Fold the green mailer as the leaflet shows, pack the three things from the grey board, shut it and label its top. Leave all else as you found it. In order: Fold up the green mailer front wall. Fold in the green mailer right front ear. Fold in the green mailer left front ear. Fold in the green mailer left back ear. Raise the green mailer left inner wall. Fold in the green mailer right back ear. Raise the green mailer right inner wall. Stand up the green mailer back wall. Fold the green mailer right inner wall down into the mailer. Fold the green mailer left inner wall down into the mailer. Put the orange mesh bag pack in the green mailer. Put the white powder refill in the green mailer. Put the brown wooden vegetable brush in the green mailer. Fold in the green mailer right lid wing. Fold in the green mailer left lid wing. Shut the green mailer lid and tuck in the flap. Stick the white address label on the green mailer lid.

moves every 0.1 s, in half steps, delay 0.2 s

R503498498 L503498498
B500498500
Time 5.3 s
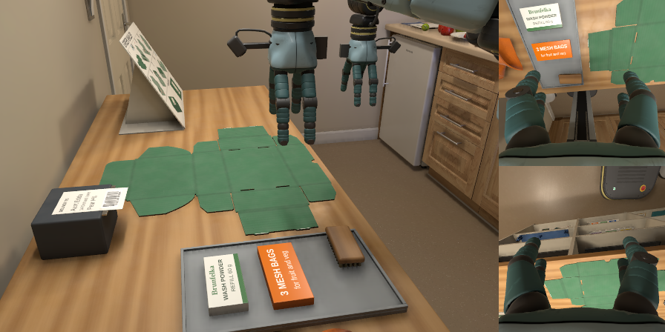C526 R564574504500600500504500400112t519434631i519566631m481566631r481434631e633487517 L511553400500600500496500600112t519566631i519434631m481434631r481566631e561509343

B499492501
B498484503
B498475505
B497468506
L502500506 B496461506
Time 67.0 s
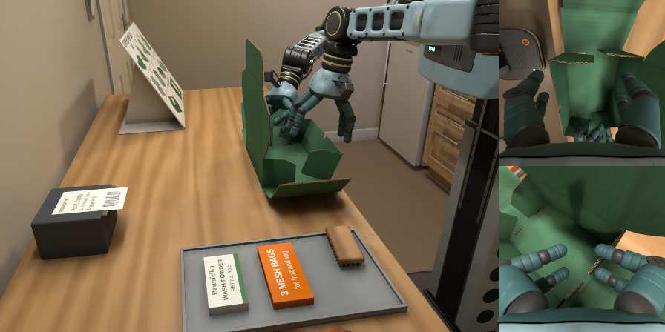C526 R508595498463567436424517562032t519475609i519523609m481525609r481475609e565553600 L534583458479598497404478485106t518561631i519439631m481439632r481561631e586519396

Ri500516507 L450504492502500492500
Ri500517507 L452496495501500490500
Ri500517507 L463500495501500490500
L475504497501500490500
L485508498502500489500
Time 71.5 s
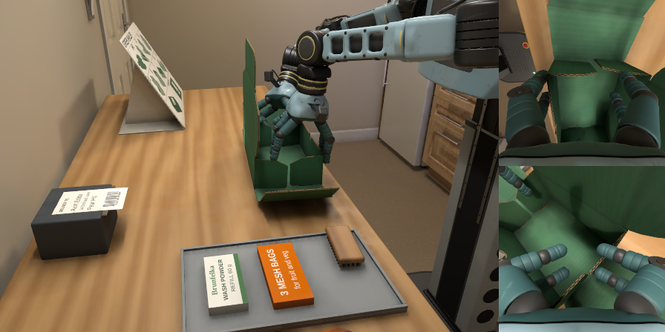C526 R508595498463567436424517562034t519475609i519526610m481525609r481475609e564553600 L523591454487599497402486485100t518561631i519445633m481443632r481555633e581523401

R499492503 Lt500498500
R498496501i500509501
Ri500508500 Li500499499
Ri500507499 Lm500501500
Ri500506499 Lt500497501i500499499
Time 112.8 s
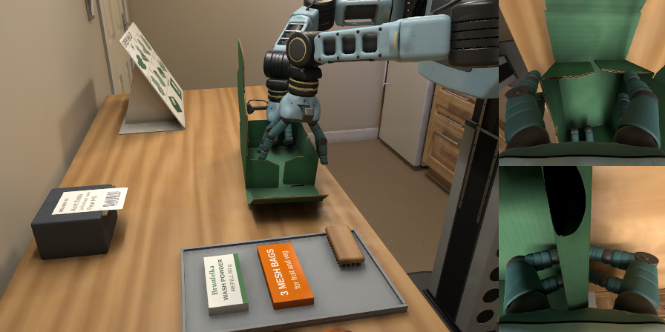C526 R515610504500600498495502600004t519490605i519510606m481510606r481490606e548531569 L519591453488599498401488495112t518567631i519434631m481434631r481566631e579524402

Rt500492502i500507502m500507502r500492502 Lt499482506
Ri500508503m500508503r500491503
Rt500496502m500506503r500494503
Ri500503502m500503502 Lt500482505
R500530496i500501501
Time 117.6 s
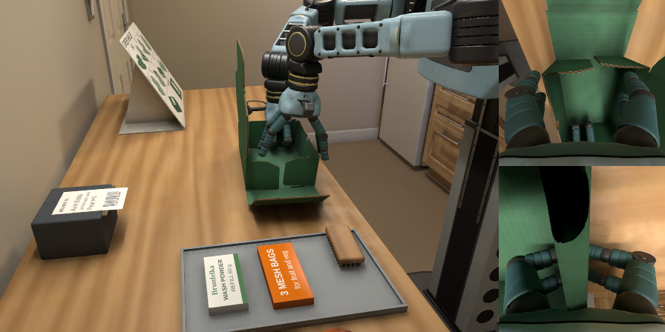C526 R514610503500600499493501600004t519488608i519509608m481509608r481489608e547531567 L519589453489599498401489495112t518566631i519434631m481434631r481566631e580523402

hold
R500546500
R494504499500500500500
hold
L494502499
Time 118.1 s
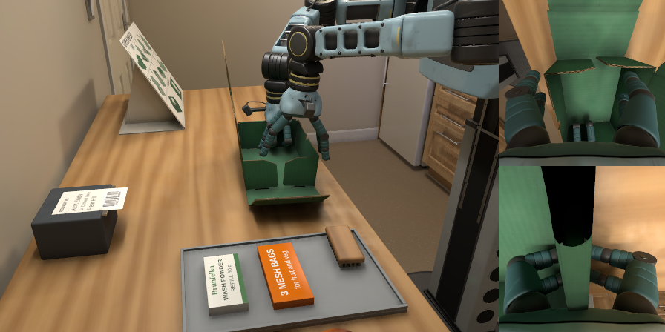C526 R514611503500600500492500600004t519489608i519509607m481509607r481489608e547532566 L519589453489599498401489495112t518566631i519434631m481434631r481566631e580523402

R500506500
hold
hold
R507512503502500499500 L503500501
R510520505 L504498502
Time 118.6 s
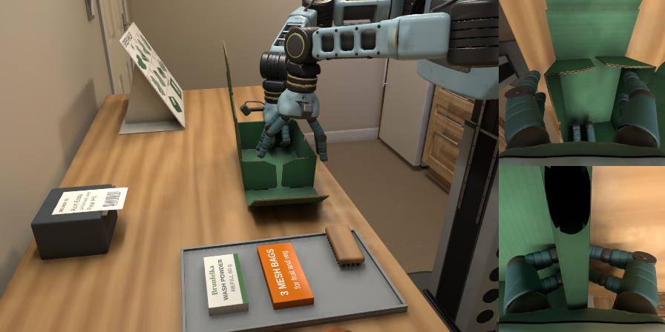C526 R513610503500600500492500600005t519488608i519509608m481509608r481489609e547531567 L518589452489599498401489495112t518566631i519434631m481434631r481566631e580523402

R512522504
R510522505
R510522505 L502500503
hold
hold
hold
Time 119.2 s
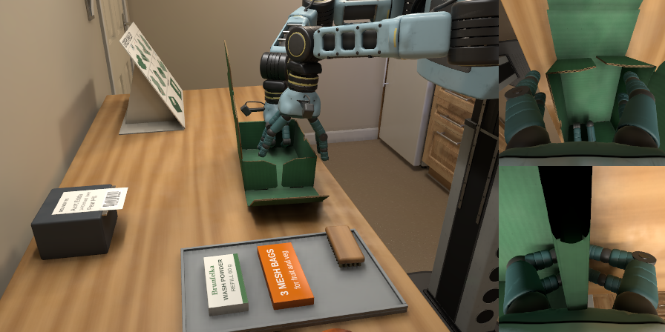C526 R513611503500600500492500600004t519488608i519509607m481509608r481489609e547531567 L519589453489599498401489495112t518566631i519434631m481434631r481566631e580522402

hold
L501498502
L502498503
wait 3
Rt500502499i500496498m500496498r500505497
Rt500501500i500499500m500499500r500501500
Rt500498500i500502500m500502500r500498500
Rt500496500i500504500m500504500r500496500
Rt500492500i500509500m500509500r500492500
Rt500491500i500510500m500510500r500492499
Rt500495501i500507501m500507501r500494500
Rt500499500r500498500
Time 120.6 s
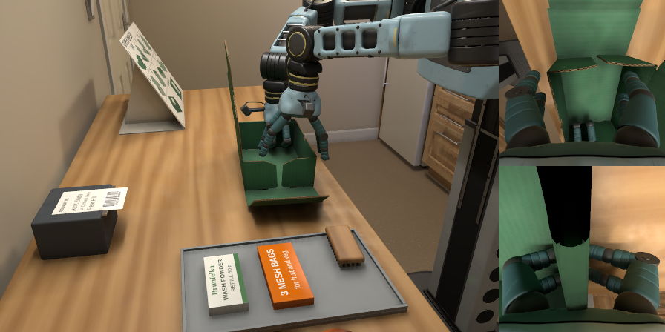C526 R513611503501600500492500600012t519484608i519513608m481513608r481485609e547531567 L519589453489599498401489495112t518566631i519434631m481434631r481566631e580522402

R505526504
R505536504t500501500
R505542504
R503544505
hold
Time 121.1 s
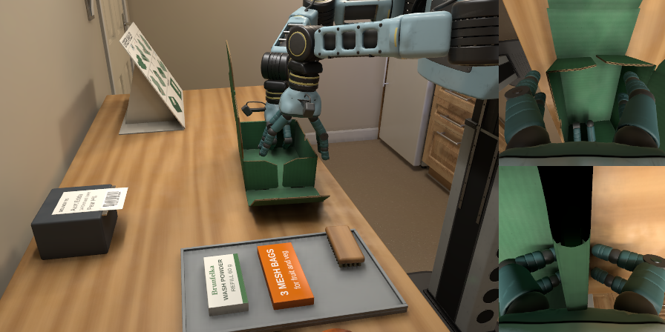C526 R514611503500600500492500600024t519480609i519519609m481520609r481480609e547531567 L519589453489599498401489495112t518566631i519434631m481434631r481566631e580522402

R502544506
R502540506
R502530506
R502522506
R502522506
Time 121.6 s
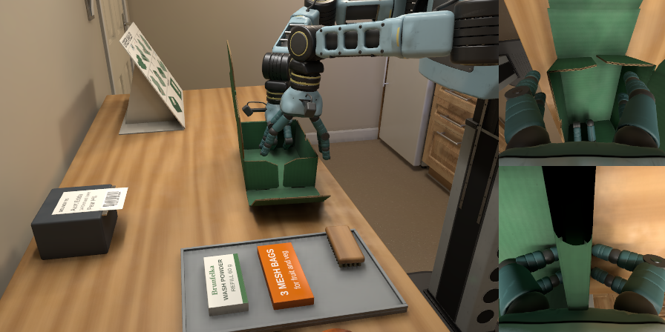C526 R514611502500600500492500600023t519480609i519519609m481520609r481480609e547532566 L520589453489599498401489495112t518566631i519434631m481434631r481566631e580523402

hold
hold
hold
hold
R502520503 L506482501
L509466499500504500500t500494500i500506500m500506500r500494500
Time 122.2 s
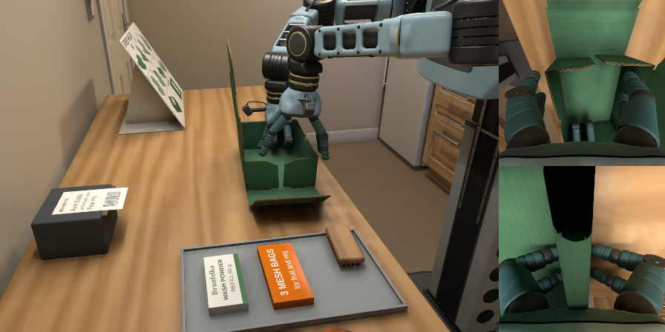C526 R514611503500600500492500600023t519480609i519519609m481520609r481480609e547531567 L519589453489599498401489495112t518566631i519434631m481434631r481566631e580523402

R502518503 L505464478501516502500t500488500i500512500m500512500r500488500
L498476456501530502500i500512500m500512500
L494486438502540503500t500489500i500511500m500511500r500490500
L495492432504544502500t500489500i500511500m500511500r500490500
L498494433504544502500t500489498i500511497m500511497r500490499
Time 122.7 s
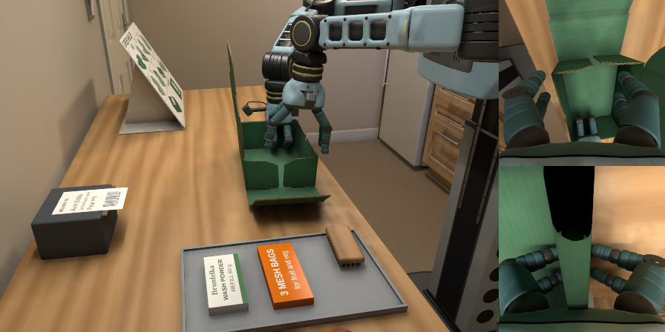C526 R514611503500600500492500600023t519480609i519519609m481520609r481480609e547531567 L520583449488599500401488504097t518556632i519443631m481443631r481557632e583521399

L498496433502544503500t500490492i500511492m500511493r500490496
L500498433502544503500t500487485i500513486m500513486r500490490
L502500432502544503500t500495491i500506491m500506491r500486485
L503500434502544503500t501495492i500506492m500505492r500495491
L503500434501544502500t501496496i500505495m500505494r500495493
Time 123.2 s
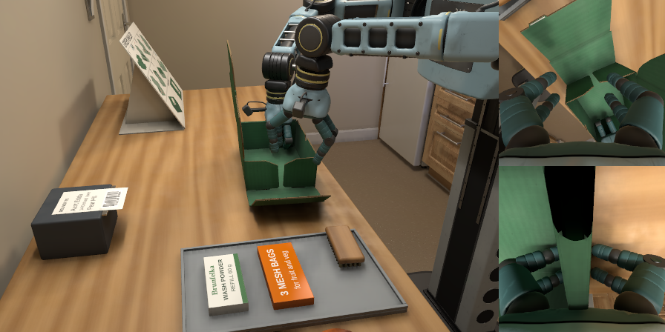C526 R514611503500600500492500600023t519480609i519519609m481520609r481480609e547531567 L519582434487599507408485537064t518540625i519460625m481460626r481543629e591523390

L503500434501544502500t500499500i500501500m500501500r500501501
L502502432502544503500t500496499i500506499m500506499r500494499
L503506434502542503500t500499499i500502499m500502499r500499499
L503508434502542503500t500495497i500506497m500506497r500494497e515502490
L501510435502544503500t500494498i500509497m500509497r500491497
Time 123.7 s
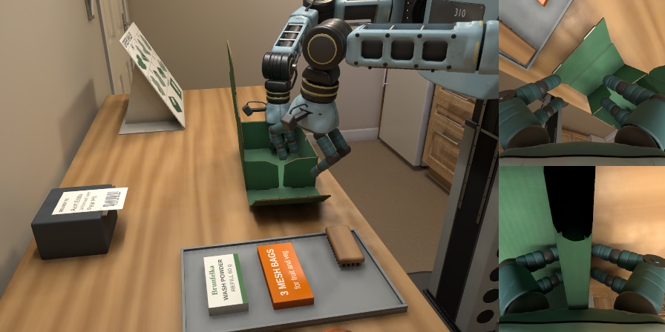C526 R514611503500600500492500600023t519480609i519519609m481520609r481480609e547531567 L520582418488598514427482566052t519534618i519466618m481466618r481535619e598525385

L500512436502544503500t500501500i500498500m500498500r500502499
L501520438502544503500t500502500i500497499m500497499r500502498
L501530445502544503500i500495500r500504499
L500544460502544503500
L497554476502544503500
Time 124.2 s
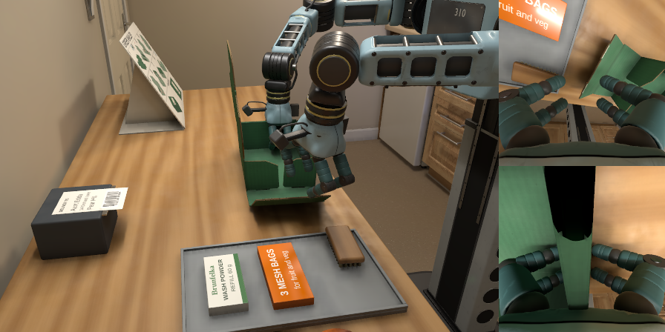C526 R514611503500600500492500600023t519480609i519519609m481520609r481480609e547531567 L521584403492598520454478586044t519531616i519470616m481470616r481531617e601527383

L496562490502544503500
L497562499502542503500
L499544506499528503500
L500520504498514501500
L499504503
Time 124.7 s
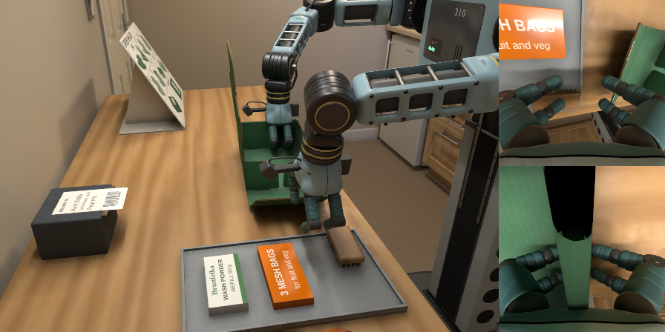C526 R514611503500600500492500600023t519480609i519519609m481520609r481480609e547531567 L520596397497597525486475596047t519532615i519468616m481468615r481532616e598532385

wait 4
L498500504
hold
hold
hold
L500508507503500501500
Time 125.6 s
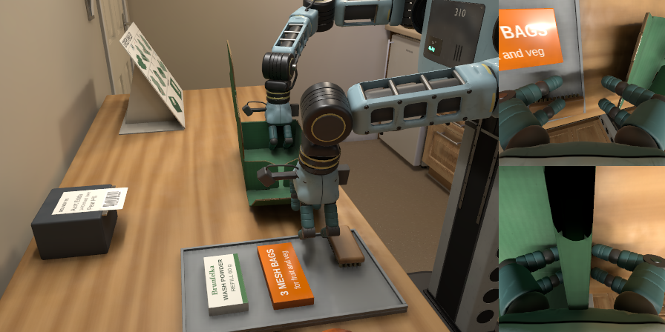C526 R514611503500600500492500600023t519480609i519519609m481520609r481480609e547531567 L520599398498597524492476597047t519532615i519468616m481468615r481532616e597533386

L501516516504498500500
L498514527509498499500
L498504537514500500500
L499490543525500503500
L501480549535500504500
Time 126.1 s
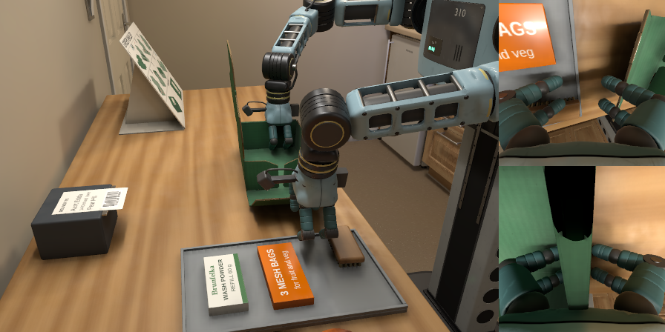C526 R514611502500600500492500600023t519480609i519519609m481520609r481480609e547531567 L520601401498596528492472596047t519532615i519468616m481468615r481531616e596534386

L504474554543500504500
L502470563545500504500
L500474578547500503500r500502501
L498480594547500503500
L496486605547500503500e493522507
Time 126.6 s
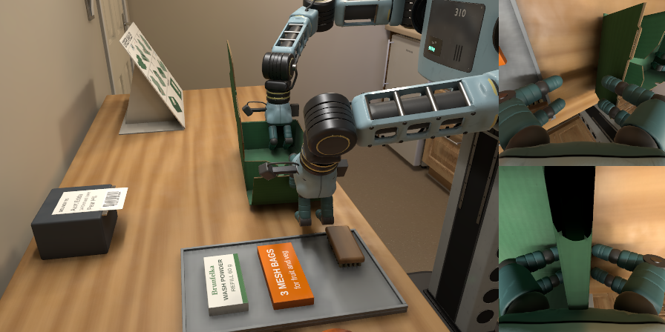C526 R514611502500600500492500600023t519480609i519519609m481520609r481480609e547531567 L520596413495584555493445583047t519532615i519468616m481468615r481531615e598537385

L492488610545500504500
L492492607538500504500
L492498600525500503500
L492504581507500500500r500501500
L494508565490500499500
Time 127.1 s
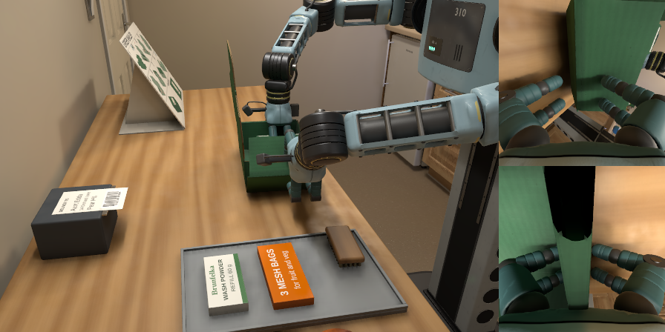C526 R514611502500600500492500600023t519480609i519519609m481520609r481480609e547531567 L519592437494561579495421561047t519532615i519468616m481468615r481532616e597542387

L496508553473500498500
L496510545461500499500
L496510535456500497500r500499500
L498512523453498497500t499500500
L498512515453498497500
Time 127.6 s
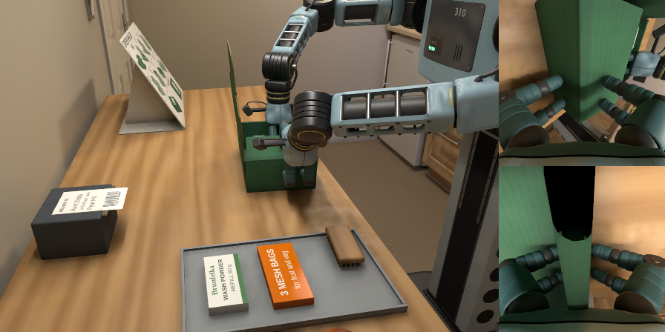C526 R514611503500600500492500600023t519480609i519519609m481520609r481480609e547531567 L518594450494572570494430571048t519532615i519468616m481468615r481532616e593541389

L498516511452500495500
Re499508498 L499518510452500495500e462464534
L498520508452500495500t500501501e458464539
L500522507453500497500
L499522506453500497500t501499500i500502500m500502500r500498500
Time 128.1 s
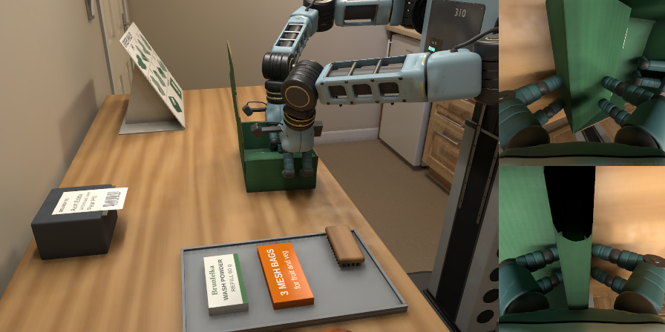C526 R514611503500600500492500600023t519480609i519519609m481520609r481480609e547531567 L518598452497592539492461592048t518532615i519468616m481468615r481532616e586533394

L499524506455500496500t501495498i500506498m500506498r500494498
L499524503459500495500
L499530498470500498500r500496499
L500538493480500498500i500505499m500506499r500498500
L501540490t500498500i500506499m500506499r500498500
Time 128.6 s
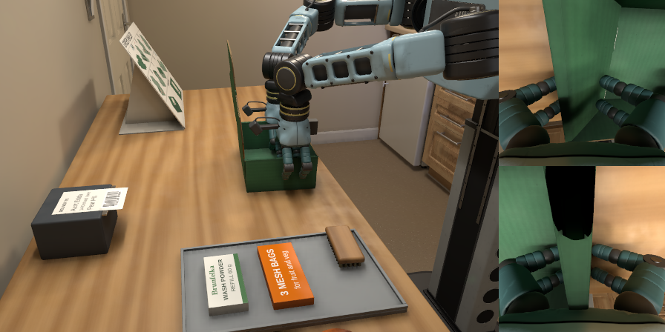C526 R514611503500600500492500600023t519480609i519519609m481520609r481480609e547531567 L518602451499600506491494599042t519528614i519470614m481470614r481527614e578527404

L502534489t500496498i500507497m500508497r500495498
L501522487t500496497r500494497
L501510487t500496497i500505497m500505497r500494497
L501502487t500495496i500506495m500506495r500493495
L501498487t500493494i500508493m500507493r500491492
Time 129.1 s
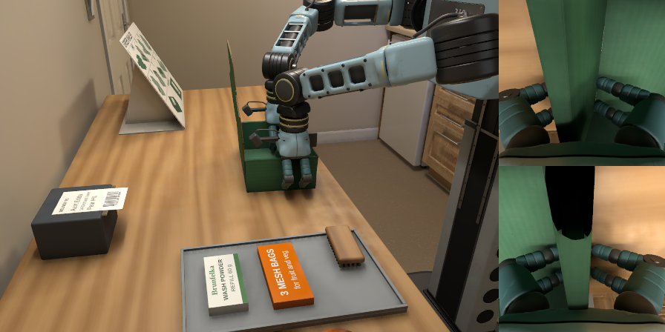C526 R514611503500600500492500600023t519480609i519519609m481520609r481480609e547531567 L518609449500600500491500600031t519524612i519478612m481478612r481523612e576529406

R502518503 L500498488t500492494i500509493m500509493r500488492
Lt500491495i500509494m500509494r500487492
Li500508496m500508496
Lm500507497r500489494
Lt500495498i500506497
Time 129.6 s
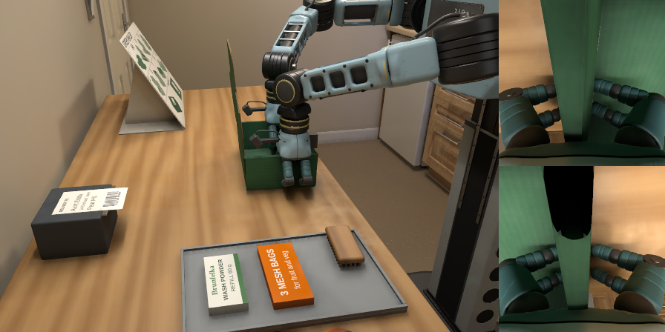C526 R514611503500600500492500600023t519480609i519519609m481520609r481480609e547531567 L518609447500600500491500600018t519519607i519485606m481485606r481518608e577529405

Li500506496m500507496r500490494
Lt500495498i500507496
Lt500495497i500507495m500507495
L501502497i500508494m500508495r500490493
L499504498t500495497
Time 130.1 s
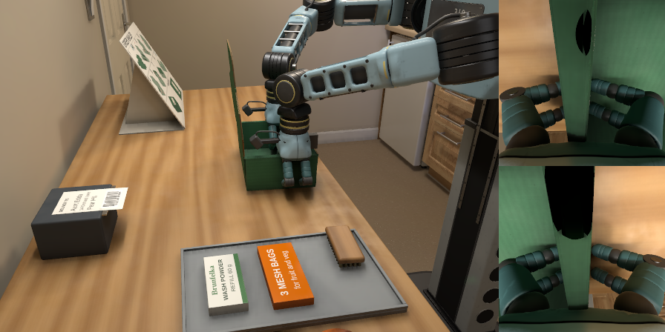C526 R514611503500600500492500600023t519480609i519519609m481520609r481480609e547531567 L518609447500600500491500600013t519516607i519486606m481486606r481515608e577529405

L499512498i500508493m500509494r500490492
L500520500t500495496i500509493r500490492
L500522500m500509493r500489492
Li500509493
L500520500t500494495i500510492m500510492r500488491
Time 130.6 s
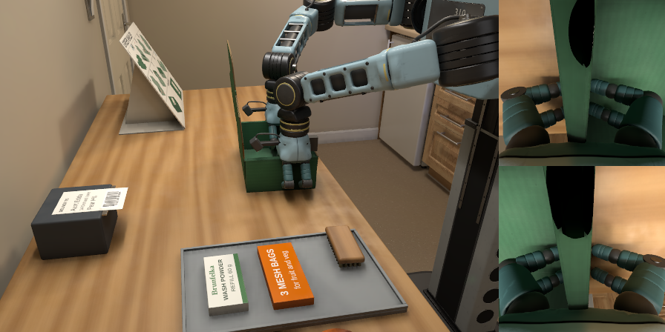C526 R514611503500600500492500600023t519480609i519519609m481520609r481480609e547531567 L518610447499600500491500600011t519515607i519487606m481487606r481514607e577530405

Lm500511491r500488490
Lt500493495
Li500510491
L500512500t500497497i500506496m500506496r500494495
L500496500t500501500i500500501m500500501r500500501
L498488501t500498501i500503500m500503500r500496499
L498488501500502500500t500493497i500510494m500510494r500488493
Lt500489493i500516487m500516487r500482486
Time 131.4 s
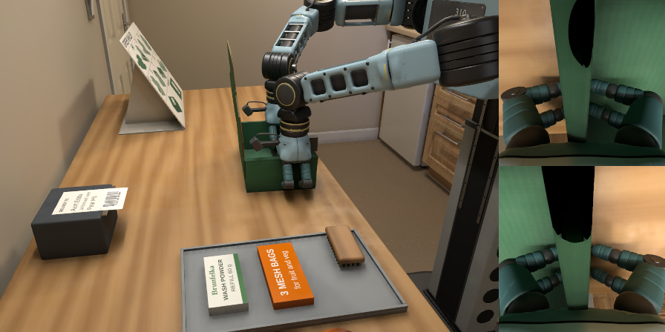C526 R514611503500600500492500600023t519480609i519519609m481520609r481480609e547531567 L518610447500600500491500600012t519515606i519487606m481487607r481515607e577530405

hold
L500502504t500492495i500515489m500515489r500486489
L499510506
L499518506
L499522506
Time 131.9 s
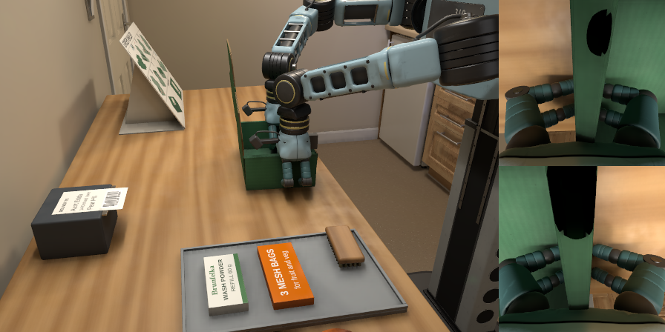C526 R514611503500600499492501600023t519480609i519519609m481520609r481480609e547531567 L518609446500600500492500600004t519510605i519490606m481490606r481509606e577530405

L500520507
hold
hold
L500520504t500494496i500510492m500511492r500490492
L500520504499500498500t500498499i500504498m500504498r500496498
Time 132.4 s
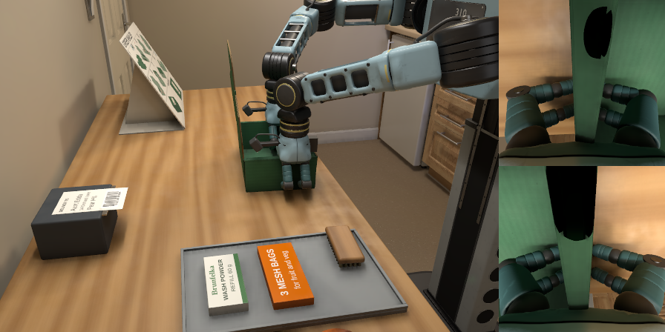C526 R514611503500600500492500600023t519480609i519519609m481520609r481480609e547531567 L518610446499600501492499600003t519510605i519491606m481491606r481510606e577531405

Lt500501500i500499500m500499500r500501500
Lt500503500i500497500m500497500r500503500
Lt500505500i500495500m500495500r500505500
L500518504t500509502i500492502m500492502r500509502
Lt500507502i500491502m500491502
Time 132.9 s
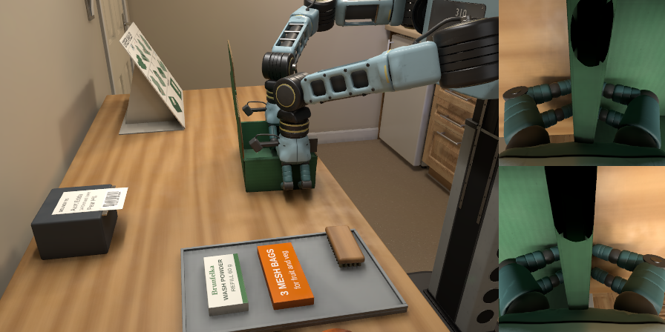C526 R514611503500600500492500600023t519480609i519519609m481520609r481480609e547531567 L518611447499600501492499600008t519512606i519488606m481488606r481512606e577531405

Lt500504502i500494502m500494502
hold
L500528504m500500501r500501501
L500536504i500500501
L499538503
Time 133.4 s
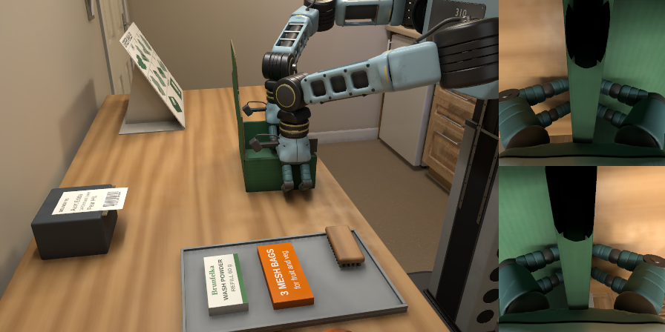C526 R514611503500600500492500600023t519480609i519519609m481520609r481480609e547531567 L518611447499600501492499600024t519520608i519480608m481480608r481520608e577531405

hold
R494504499 L496504500500500500500t500501500
hold
R494504499500500500500
Lm500499500
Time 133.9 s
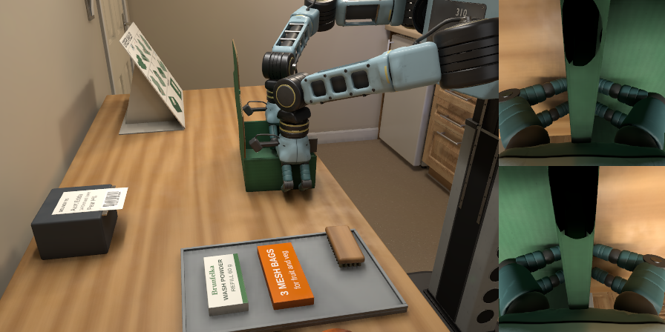C526 R514610503501600500492500600023t519480609i519519609m481520609r481480609e547531567 L518611447499600502492498600024t519520609i519480609m481480609r481520609e577531405

hold
R501508502 L502508499
R501514502 L504516500498502497500
R503518501 L507522500497502495500
R501518502
R501518502 L504522500
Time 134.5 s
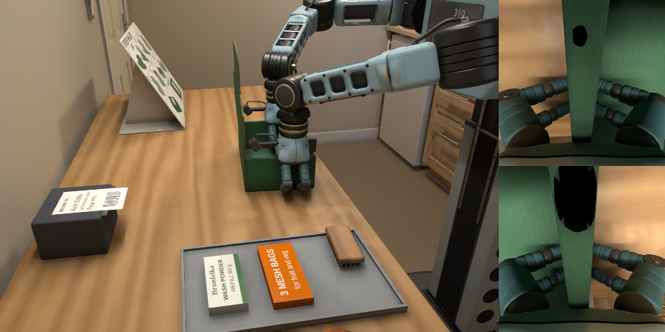C526 R514611503500600500492500600023t519480609i519519609m481520609r481480609e547531567 L517611447499600501492499600025t519521609i519480609m481479609r481520609e577531405

hold
L503522501497500499500
hold
hold
R500504500t500499500i500502500m500501500r500499500 L503506501i500499500r500501500
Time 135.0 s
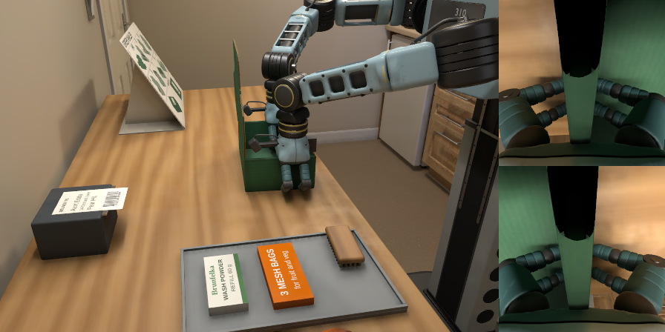C526 R514611503500600500493500600023t519480609i519519609m481520609r481480609e547531567 L518611447500600500492500600025t519521609i519480609m481479609r481520609e577531406

R500486500 L503486501
R500454500 L502452499
R501420502 L503418501
R507400503 L506400501
R508400505500502500500t500495501i500505501m500505501r500495501 L507402500500498500500t500505501i500495501m500495501r500505501
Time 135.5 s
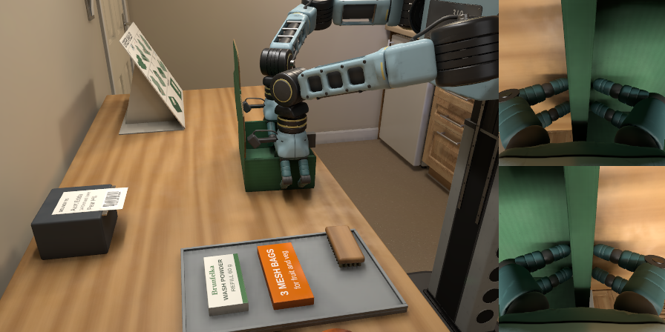C526 R513606503501600500492500600026t519479609i519521609m481520609r481479609e547530568 L517606447501600500492500600026t519521609i519479609m481479609r481521609e577530405

R503412519496512498500t500495502i500505502m500506502 L505414485499484498500t500506502i500495502m500494502r500506502
R499424536491524494500 L503426467499470498500
R504440554488532493500t500498501r500497501 L506440449499462498500
R514452567488534493500 L511452439500458500500
R527466575488534493500 L514466429500458500500i500499500e530484469
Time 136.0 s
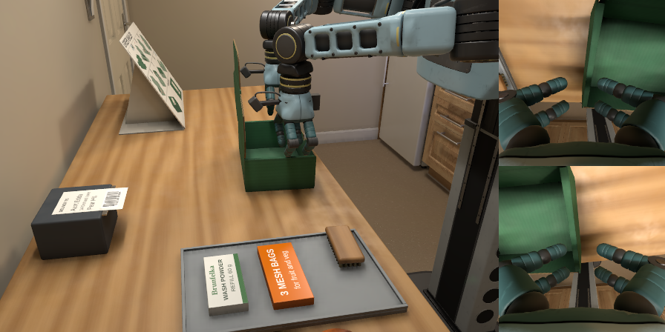C526 R514586507502600496502504600035t519474611i519526610m481526610r481475610e549520574 L518586443500600500481500598035t519526610i519475611m481474611r481526611e580521402

R532476579488536493500 L514478422500458500500e533486470
R534486580487536491500e547500589 L513486420499458498500e531494471
R534490580487536491500 L512490419499456498500e528504473
R535490582487534491500 L512490419499456498500e531504473
R535490582488534493500 L514492418500458500500e533500474
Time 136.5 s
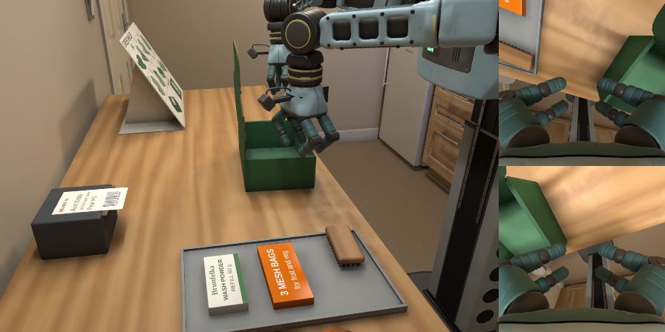C526 R519579524504599485530513595036t519474611i519526611m481526611r481474611e557519594 L520580426501600500450500586037t519526611i519474611m481474611r481526611e588517394

R535490582488536493500 L515490419498458501500
R535492582487536491500 L515490419498458501500
R535492582487536491500 L514490418498458501500
R533492578490532492500 L514492422499460498500
R524494553494522494500 L511494446499472498500
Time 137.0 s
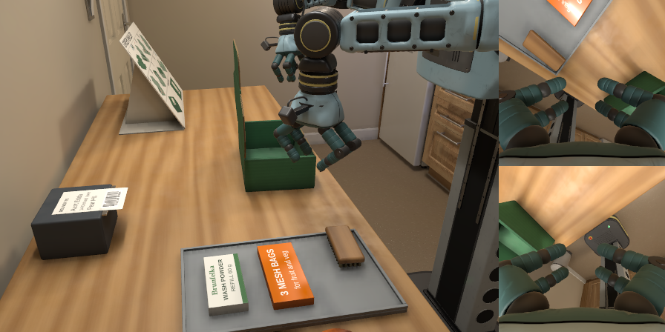C526 R527576542503596474555520581036t519474611i519526611m481526611r481474611e573521613 L523577408500600501424500565037t519526611i519474611m481474611r481526611e596518387

hold
R504500507
hold
hold
hold
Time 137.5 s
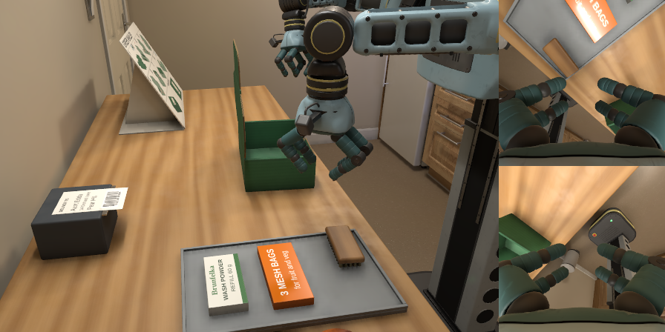C526 R530575550502595470566521572036t519474611i519526611m481526611r481474611e584525621 L524576399501600500414501552037t519526611i519474611m481474611r481526611e600518385

hold
L504500500
R504498502 L506500498
hold
hold
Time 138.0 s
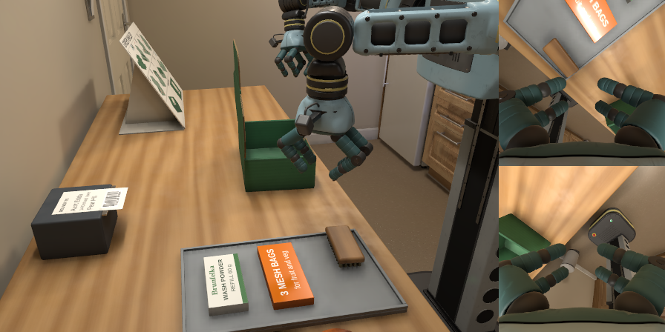C526 R531575550503595470566521573036t519474611i519526611m481526611r481474611e584525621 L525577399501600500415501552037t519526611i519474611m481474611r481526611e600518385

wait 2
Lt500501501i500499501m500499501r500501501
Lt500508509i500492509m500492509r500508509
Lt500521518i500478518m500478518r500522518
Lt500533519i500471519m500471519r500529519
Lt500529512i500469512m500469512r500531512
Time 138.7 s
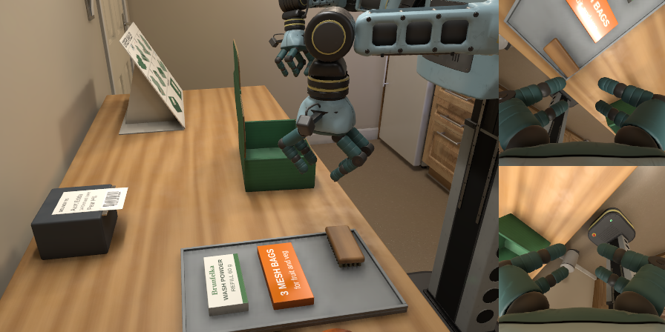C526 R531575551503595470566521573036t519474611i519526611m481526611r481474611e584525621 L525577399501600500415501552040t519528613i519472613m481472613r481528613e600518385

Lt500517504i500481505m500481505r500519505
Lt500509500i500487501m500487501r500513501
Li500494500
hold
Rt500499501i500501501m500501501r500499501
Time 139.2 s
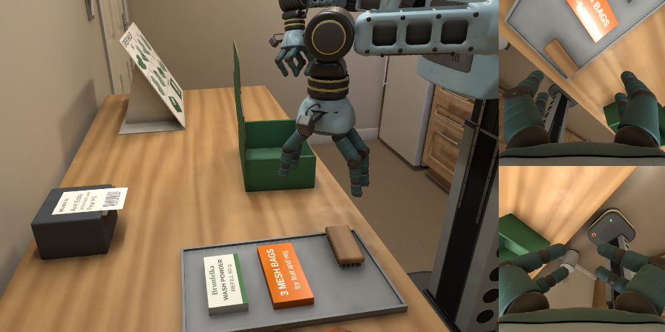C526 R531575551503595470565521573036t519474611i519526611m481526611r481474611e584525621 L525577399501600500415501552110t519564631i519437631m481437631r481563631e600518385

Rt500492509i500508509m500508509r500492509
Rt500479517i500522518m500522518r500478518
Rt500467518i500529519m500529519r500471519
Rt500471512i500532513m500531513r500469513
Ri500520506m500519506r500481506
Rt500491501i500513501m500513501r500487501
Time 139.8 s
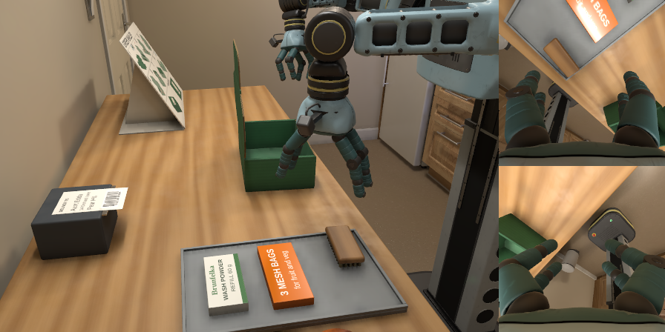C526 R531575551503595470566521573073t519454627i519543626m481544626r481456626e584525621 L525577399501600500415501552112t519566631i519434631m481434631r481566631e600518385

Rt500496500
hold
B502502500
B510509500
B521520499
